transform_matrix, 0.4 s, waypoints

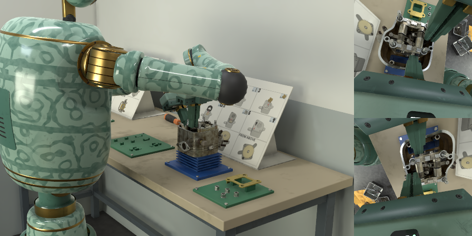R 413 -156 167, 0 7 -100, 100 -1 0, 4. L 438 -98 140, 0 -62 -78, -100 -1 0, 0. Base. Camera -552 -1404 606, 57 78 -26, 81 -58 1
right matrix: 0.008 1.000 0.000 0.413 0.997 -0.008 0.070 -0.156 0.070 0.000 -0.998 0.167; gripper: 0.004
left matrix: 0.007 -1.000 0.002 0.438 -0.783 -0.007 -0.623 -0.098 0.623 0.003 -0.783 0.140; gripper: 0.000
base: 0.000 0.000 0.000

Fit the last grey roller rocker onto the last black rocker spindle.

right matrix: 0.007 1.000 0.005 0.414 0.997 -0.007 0.078 -0.156 0.078 0.004 -0.997 0.168; gripper: 0.019
left matrix: 0.006 -1.000 0.001 0.437 -0.779 -0.006 -0.627 -0.100 0.627 0.003 -0.779 0.142
